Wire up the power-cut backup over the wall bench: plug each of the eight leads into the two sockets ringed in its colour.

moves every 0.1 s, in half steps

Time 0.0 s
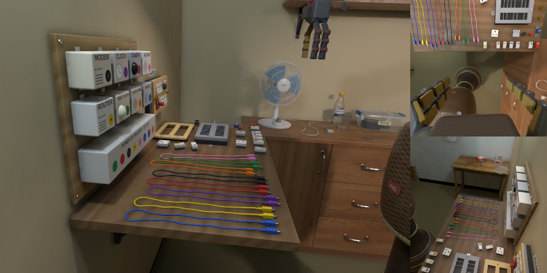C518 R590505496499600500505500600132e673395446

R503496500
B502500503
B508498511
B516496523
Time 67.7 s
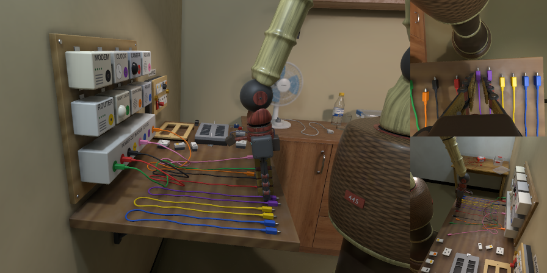C518 R546595421520598501489503401018e575432426

R502500501
hold
R500498500500500500482
hold
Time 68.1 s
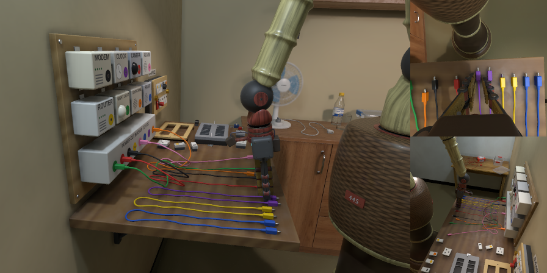C518 R546596421519598501489503401018e575432426

hold
hold
hold
hold
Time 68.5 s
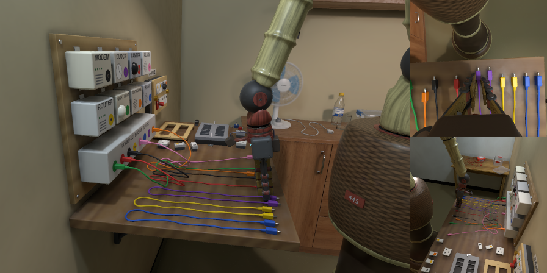C518 R546596421520598501489503401011e575433426

hold
hold
hold
hold
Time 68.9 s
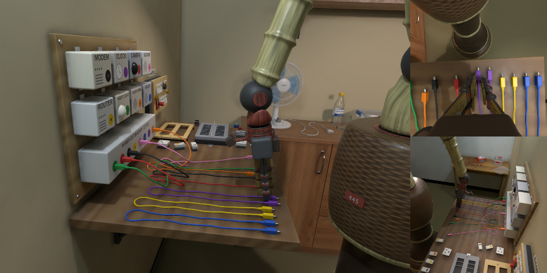C518 R546596421519598501489503401011e575433426

R502480501
R500458503
R495430504
R492410507
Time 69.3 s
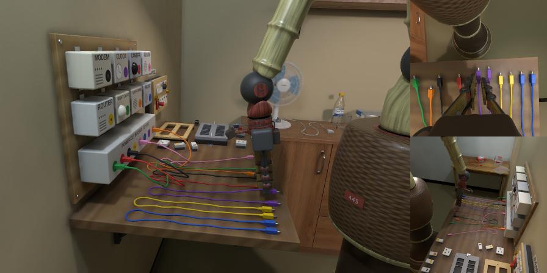C518 R545588421519598501489503401011e580427427

R476390515500508500500
R464382521498518499500
R453386530500538497500
R445398536500558497500
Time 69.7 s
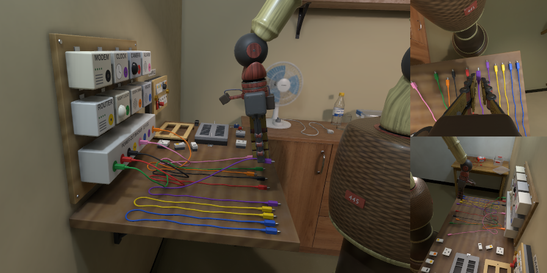C518 R540568424518598498481502402011e590416431

R443418540501572498500
R444436541500580500500
R450452540500584500500
R450462540500584500500
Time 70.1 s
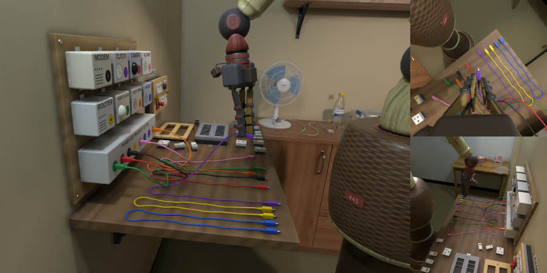C518 R527552433515598487429502430011e593412438

R454472538500584500500
R454478538502584501500
R456484539502582501500
R456490539500582503500
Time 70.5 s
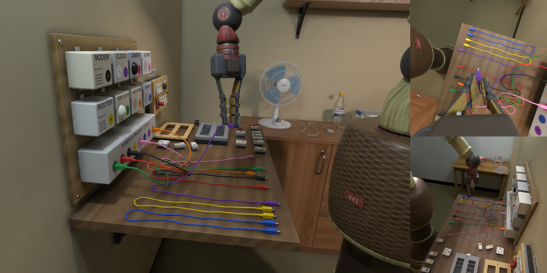C518 R516547441505598481402502482011e592412443

R457496540500584503500
R457498540502584501500
R457502540502584501500
R456506542502584501500
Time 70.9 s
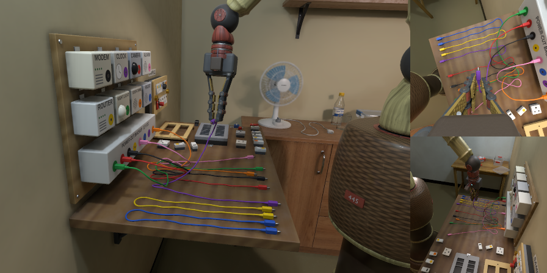C518 R507548450493598481409502541011e591413447

R456512545502584501500
R454518545502584501500
R451522546503582502500
R448528549503582502500
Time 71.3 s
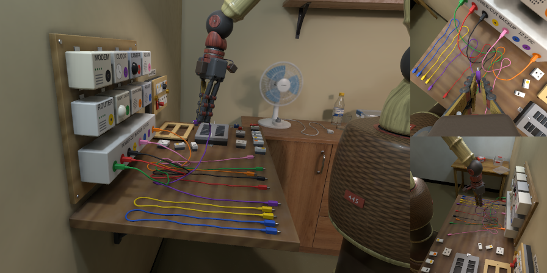C518 R497552460484598489448501585011e586416449

R443534552503580502500
R436542555502576501500
R426548552502562501500
R421550548503544502500
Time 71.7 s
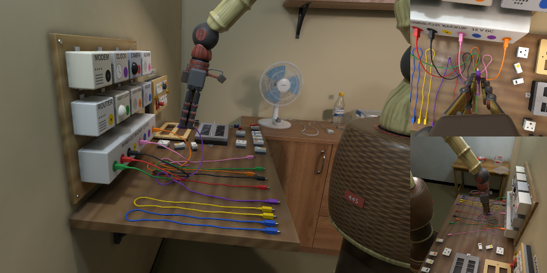C518 R483561471481598499498501600011e575426453

R425544536503524502500
R436532525
R453518512
R471508506
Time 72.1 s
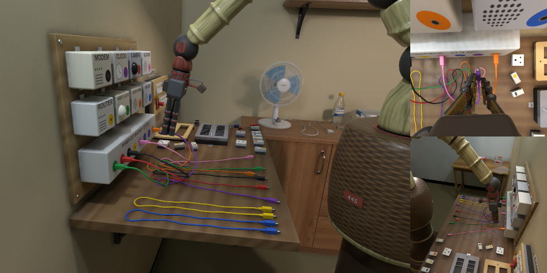C518 R469569477480598502509500600011e564437456

R487502500
hold
hold
hold
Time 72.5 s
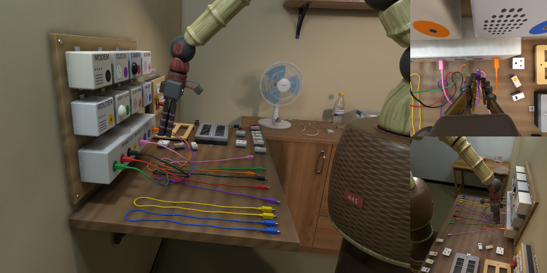C518 R467569478480598502509500600011e563439456

R501496498
hold
hold
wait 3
R504494498
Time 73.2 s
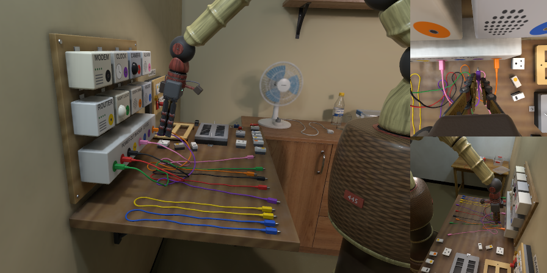C518 R466569477480598502509500600011e563439456

hold
R504496498
hold
R504496498
R501496498
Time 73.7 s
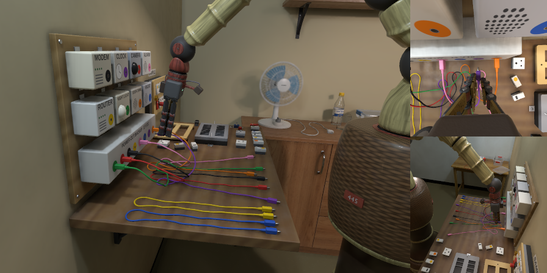C518 R467569477480598502509500600011e563438456

R489496502
R476496505500502500500
R473496502
R479496502
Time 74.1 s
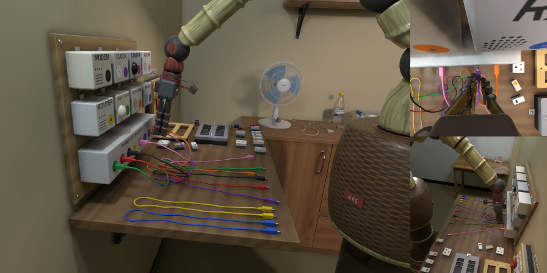C518 R462570478481598502510500600011e561441456

R483496500500500503500
R482492501501500506500
R480494503501500506500
R475492504500500507500
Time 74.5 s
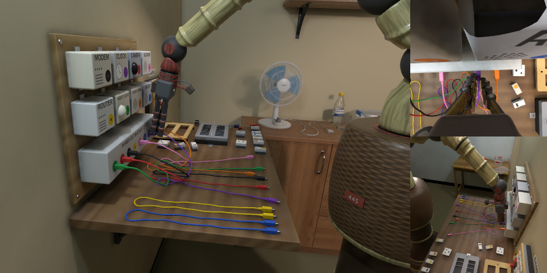C518 R459570478479598502509500600011e559444456

R473492502
R473492502501500508500
R470492503
R473492502
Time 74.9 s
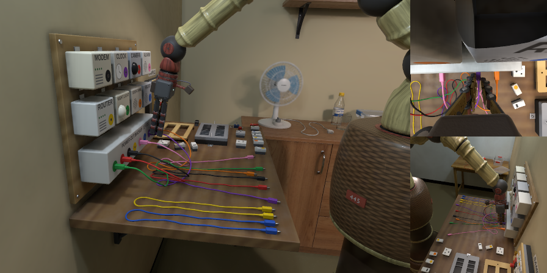C518 R459570478480598501509500600011e557446457

R482492501501502506500
R494494501500502503500
R500494500
R506496499500500500500
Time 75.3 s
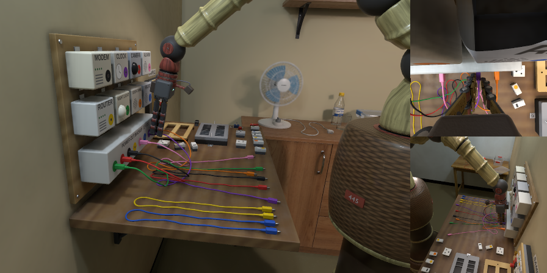C518 R459570478480598502509500600011e558445457

hold
R506496499
Re493496500
hold
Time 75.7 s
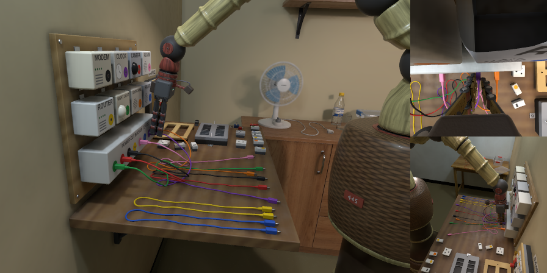C518 R459570478480598502509500600011e558443457

hold
R506496499500500500510
R506496499500500500507
hold
hold
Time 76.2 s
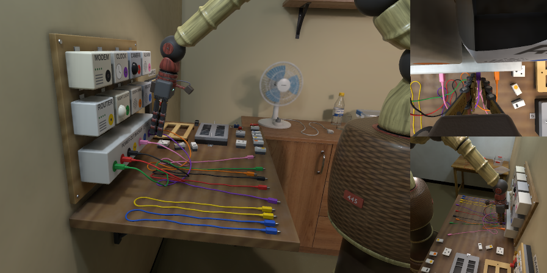C518 R459570478480598501509500600011e558443457

hold
hold
hold
hold
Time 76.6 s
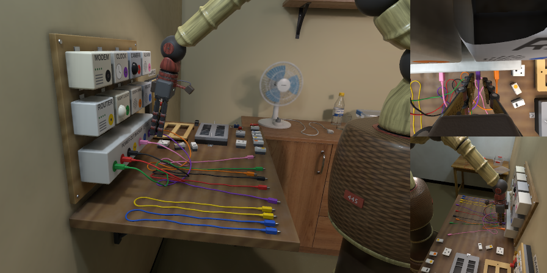C518 R459570478480598501509500600020e559443457

hold
hold
hold
R508478499
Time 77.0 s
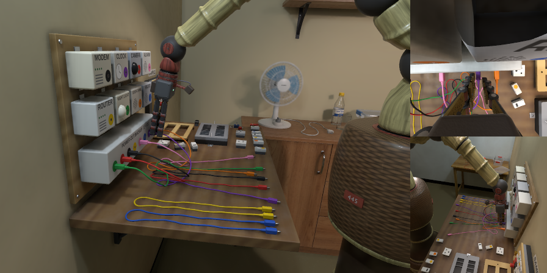C518 R459570478480598501509500600018e558443457

R517460498500498500500
R532440494500486500500
R548436489500470500500
R558446483500448500500
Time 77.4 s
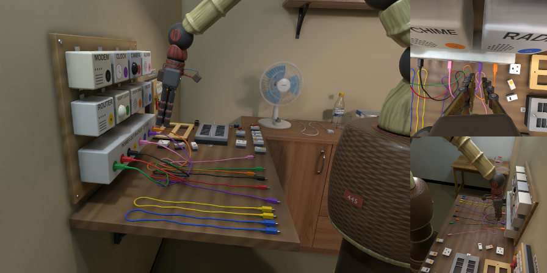C518 R466559477480598499495500600018e565434456

R563462480500430500500
R562478474498418499500
R562484471498416499500
R562492467500416497500
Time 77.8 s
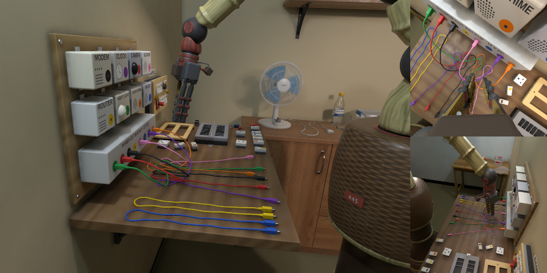C518 R479555472483598488442500581018e573427456

R563494462500418500500
R565500456498418499500
R566502455498418499500
R565504454501416498500
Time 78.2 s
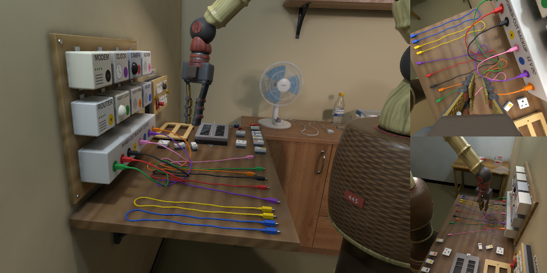C518 R492555463493598481406500535018e577423454

R566508449500418500500
R565510444498420499500
R564514441498420499500
R566518439501420498500
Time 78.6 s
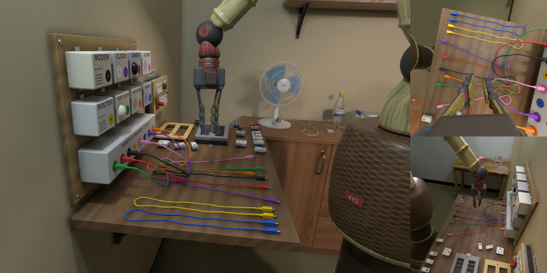C518 R505559451504598481403500478018e579421450

R565520434500422500500
R566522429500424500500
R565524426498426499500
R565528424498428499500
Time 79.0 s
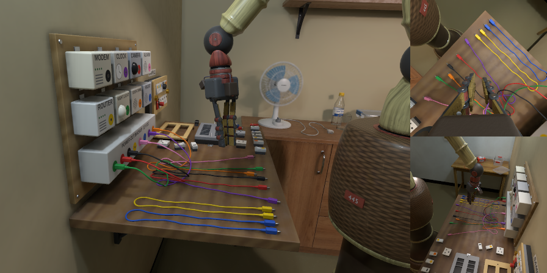C518 R518564437513598486428500430018e581420441

R566534419500430500500
R564538415500434500500
R562540414500438500500
R560546417498444499500
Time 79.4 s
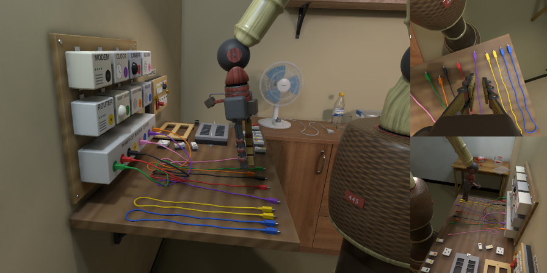C518 R530573419518598495468501405018e582421430

R558550423498452499500
R550552437497468500500
R541548456497480500500
R529536474
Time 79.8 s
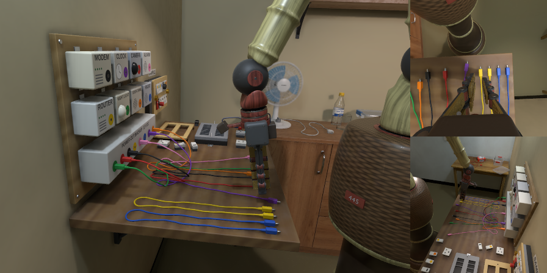C518 R540584407519598498490500401018e580426421

R518526489
R510512497499500502500
hold
hold
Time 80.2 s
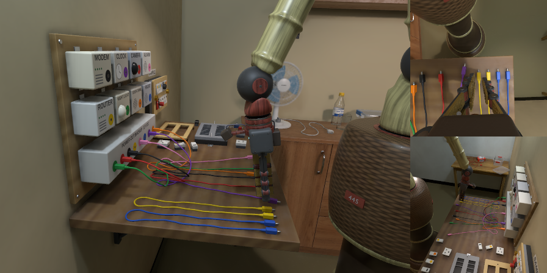C518 R541587406519598498490500400018e579428419

hold
hold
hold
Re482502494
R500498503
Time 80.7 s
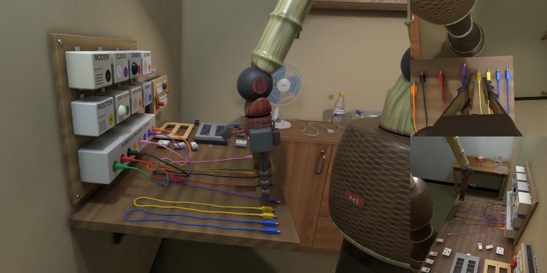C518 R541587406519598498490500401018e578427419

hold
R500498503
hold
hold
R497502500
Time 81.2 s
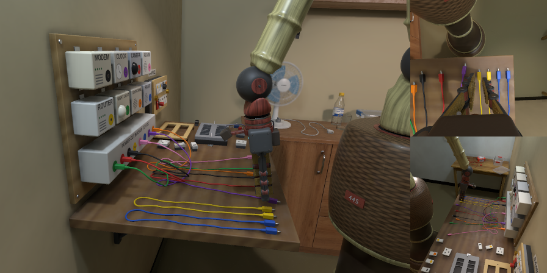C518 R541587406519598498490500401018e578427419

R496510499
R496516499
R497520500
R499524502500500500500
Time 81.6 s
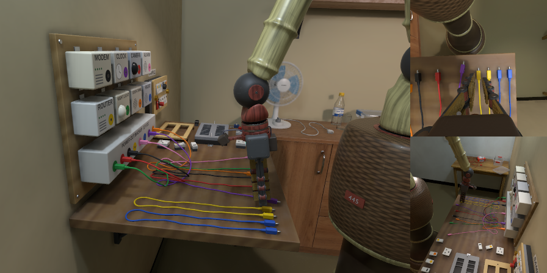C518 R540591406519598498490500401018e575430419

R502526501
R502522501
R502516501500500500500
R500506500
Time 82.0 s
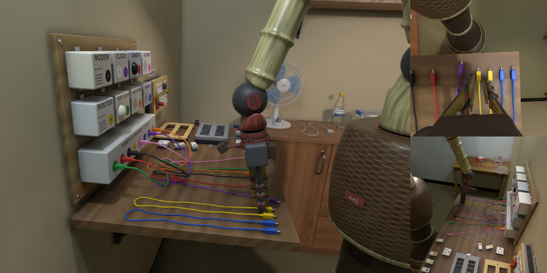C518 R540596406519598498490500401018e572434418

hold
R502500501500500500482
hold
hold
hold
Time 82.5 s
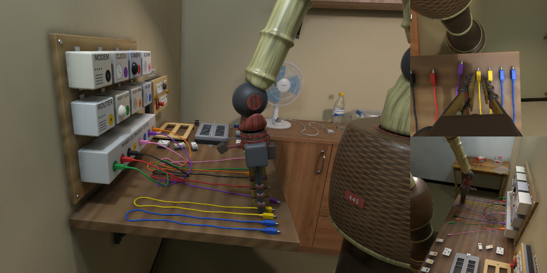C518 R540596406519598499490501401018e572434418

hold
hold
hold
hold
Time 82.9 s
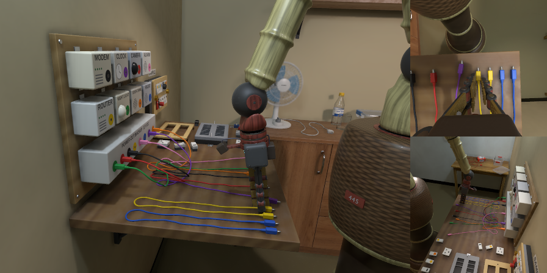C518 R539596406519598499490501401011e572434418

hold
hold
hold
hold
R503480500
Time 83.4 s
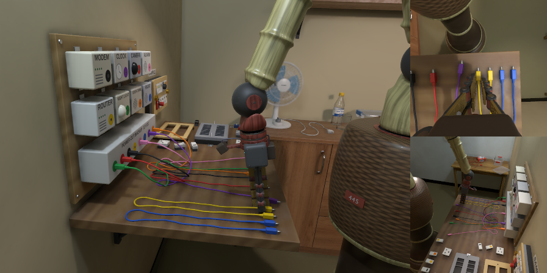C518 R539596406519598498490500401011e572434418

R500456500
R495424504
R487400508500502500500
R473380512500512500500
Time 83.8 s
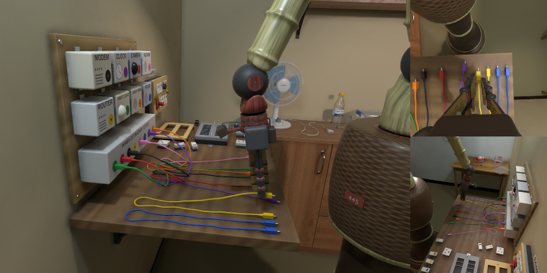C518 R538582407519598498489500401011e579425420

R460372517501526498500
R449382522500550497500
R442402524500568497500
R442424527500580500500
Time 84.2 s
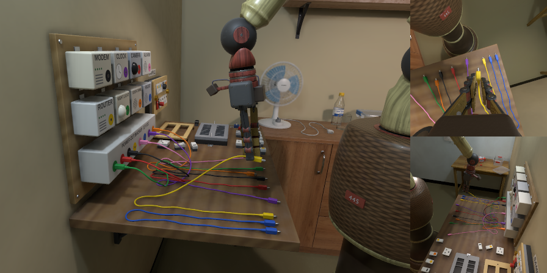C518 R528559410518598492459500409011e588415426

R444440528500586500500
R450456527500590500500
R451466526500590500500
R454476525502588501500
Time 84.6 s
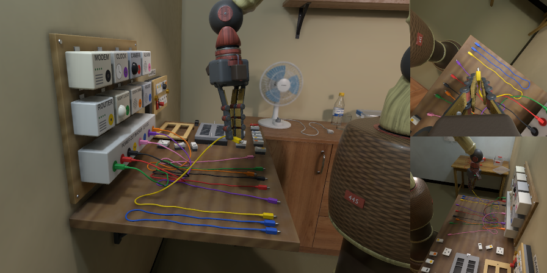C518 R517549416510598483413500451011e589413432

R454482525502588501500
R455488526500588500500
R455494526500590500500
R455500526502590501500
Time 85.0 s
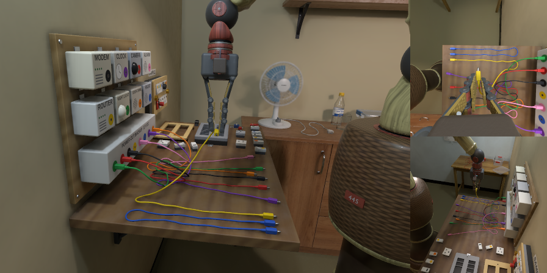C518 R507547422498598480401501512011e589412435

R455504526502588501500
R455508526502588501500
R456514529502590501500
R453520530502590501500
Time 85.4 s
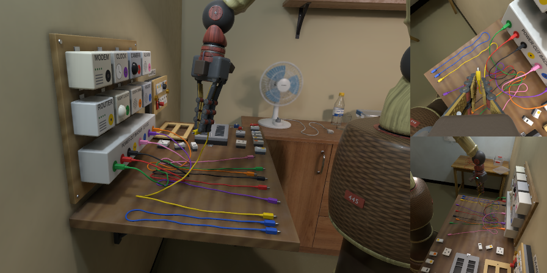C518 R497550427487598485428501569011e586414436

R449524532500588503500
R444532535500586503500
R435540536502584501500
R424548538502574501500
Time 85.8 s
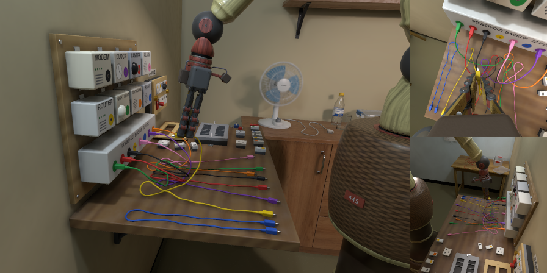C518 R485557435481598495481501598011e578420436

R416554535502558501500
R418550529502534501500
R429538522502514504500
R448520513
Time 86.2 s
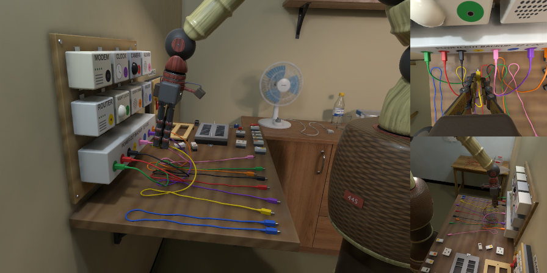C518 R467567441481598501510500600011e564434438

R466510505
R486502499
R497498498
hold
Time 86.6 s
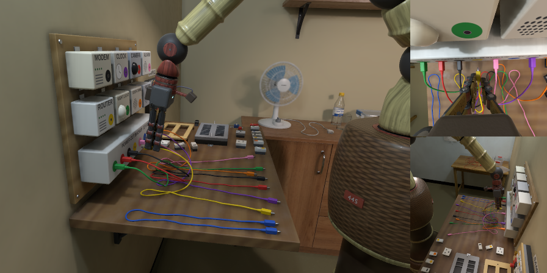C518 R463569442480598502509500600011e561437438

hold
hold
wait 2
R504494498
R505494496
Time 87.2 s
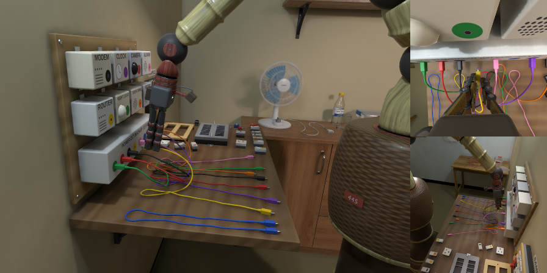C518 R463569442480598502509500600011e561437438

hold
hold
hold
R487498500500500497500
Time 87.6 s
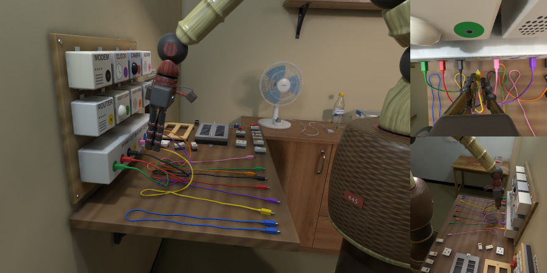C518 R463569441480598502509500600011e561437438

R476498502
R473496502
R480496500
R483494500502500504500
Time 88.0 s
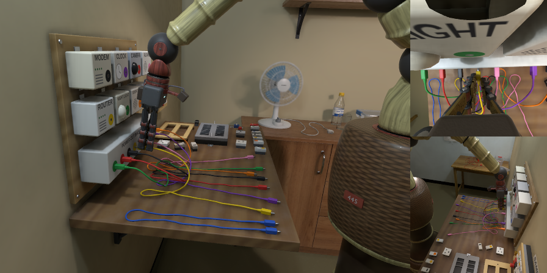C518 R457569442481598502509500600011e558441438

R483494500501500506500
R477492500
R474492501500498507500
R469492502
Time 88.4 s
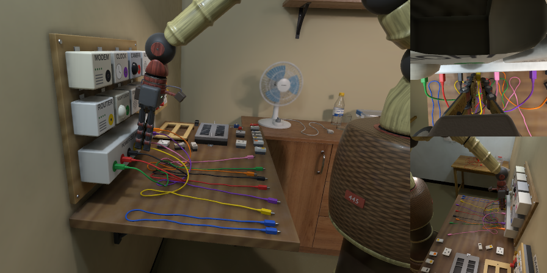C518 R455570442480598502509500600011e556443438

R472492501501500508500
R470492500
R473492500
R481492498500500507500
